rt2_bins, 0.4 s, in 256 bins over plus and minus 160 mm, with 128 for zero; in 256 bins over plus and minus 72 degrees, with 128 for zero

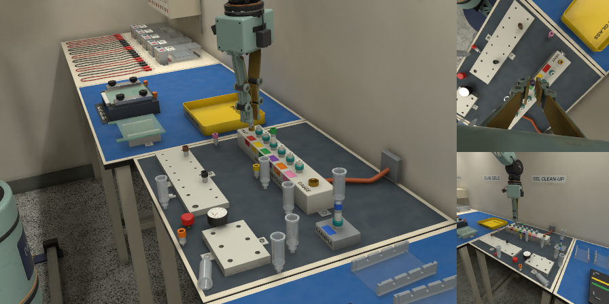R 733 -132 148, 0 0 -100, 86 52 0, 15. Base. Camera 307 -1204 600, 29 85 -44, 93 -35 -7

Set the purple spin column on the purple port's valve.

0 155 81 132 128 128 84 238 128 128 128
